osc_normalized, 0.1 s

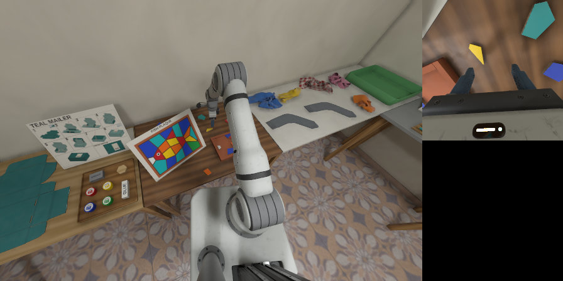R 676 85 63, -1 0 -100, 100 -1 -1, 72. Base. Camera -5 144 820, 56 -4 -83, -8 -100 0

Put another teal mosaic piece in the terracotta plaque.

[0.132, 0.097, -0.002, 0.007, 0.003, 0.229, -0.32, 0.000, 0.000, 0.000]
